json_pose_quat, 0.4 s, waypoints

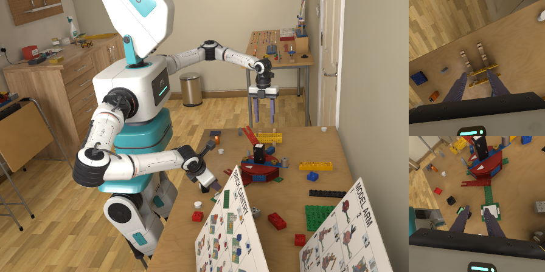R 341 -170 869, 15 64 -76, 66 -64 -40, 45. L 513 326 897, 0 0 -100, 97 -25 0, 61. Base. Camera 588 -1322 1607, -20 88 -42, 98 17 -10
{"right": {"position": [0.341, -0.170, 0.869], "rotation": [0.294, -0.885, -0.308, -0.188], "gripper": 0.045}, "left": {"position": [0.513, 0.326, 0.897], "rotation": [0.000, 0.791, 0.611, -0.001], "gripper": 0.061}, "base": [0.000, 0.000, 0.000]}

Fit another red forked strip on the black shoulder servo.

{"right": {"position": [0.363, -0.114, 0.869], "rotation": [0.232, -0.963, -0.103, -0.091]}, "left": {"position": [0.513, 0.326, 0.898]}}
